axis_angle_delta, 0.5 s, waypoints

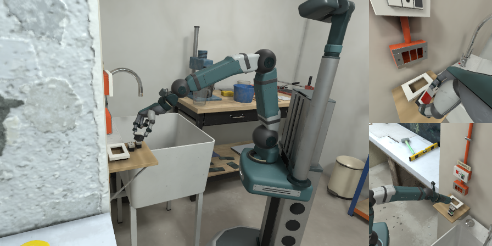R 579 223 94, 13 59 -80, 91 -39 -14, 25, tips 14 19 124, 15 74 125, 6 45 64. Base. Camera 290 1027 437, 14 -93 -33, -98 -16 6

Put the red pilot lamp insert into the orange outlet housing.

position: 1.3 1.1 2.2; rotation: 0.70 0.19 -0.69 43.9; gripper: 1.1; thumb: 0.1 1.1 -0.2; index: 0.1 -1.0 -0.2; middle: 0.0 0.1 -0.1
base: 0.0 0.0 0.0
